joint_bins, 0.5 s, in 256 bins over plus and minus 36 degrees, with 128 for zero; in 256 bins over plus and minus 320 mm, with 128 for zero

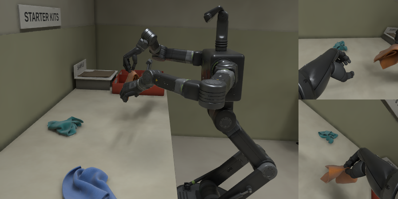R joints 93 25 -66 103 59 -103 67, 507 -61 302, 0 0 -100, 100 -1 0, 0, tips 9 36 124, 21 47 125, 4 52 128, -13 47 122, -28 49 109. L joints 83 70 -81 118 81 -36 66, 478 171 221, 0 -70 -71, -100 0 0, 30, tips 15 -24 125, 21 -69 125, 4 -70 125, -12 -70 121, -28 -72 109. Torso joints 282. Base. Camera 376 1489 602, 1 -96 -29, -100 -2 4

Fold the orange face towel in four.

128 128 128 128 128 128 128 0 128 128 128 128 128 128 128 128 128 128 128 128 128 128 128 128 128 128 128 128 128 128 80 128 128 128 128 128 128 128 128 128 128 128 128 128 128 128 128 128 133 128
